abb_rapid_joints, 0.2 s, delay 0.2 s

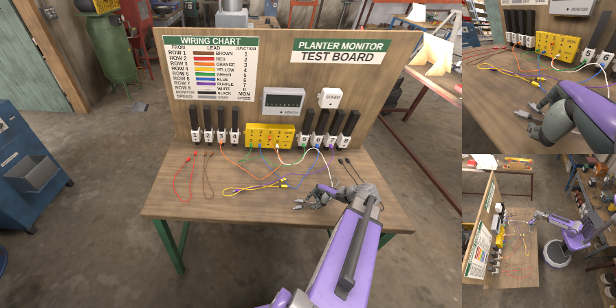R joints 51 77 68 47 -79 -51, 495 -292 918, -3 53 -85, 100 2 -2, 14, tips 15 24 122, 15 71 123, 6 36 87, -9 32 79, -18 32 70. Torso joints 705. Base. Camera 37 154 1692, 73 -14 -67, -19 -98 0
MoveAbsJ [50.6,77.0,67.9,47.4,-79.2,-50.8], vmax, fine, tool0;
g_MoveTo 14.1;
Set_thumb [15.3,24.3,121.7];
Set_index [15.0,70.8,123.1];
Set_middle [6.2,36.0,86.6];
Set_ring [-9.0,31.5,78.9];
Set_little [-18.0,32.3,70.2];
Set_torso [705.4];
Set_base [0.0,0.0,0.0];

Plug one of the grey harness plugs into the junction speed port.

MoveAbsJ [47.7,73.7,57.7,48.3,-74.3,-50.8], vmax, fine, tool0;
g_MoveTo 14.5;
Set_thumb [15.2,24.2,121.7];
Set_index [15.1,70.4,123.0];
Set_middle [6.7,35.8,86.8];
Set_ring [-9.1,31.4,78.2];
Set_little [-17.7,32.6,70.9];
Set_base [0.0,0.1,0.0];
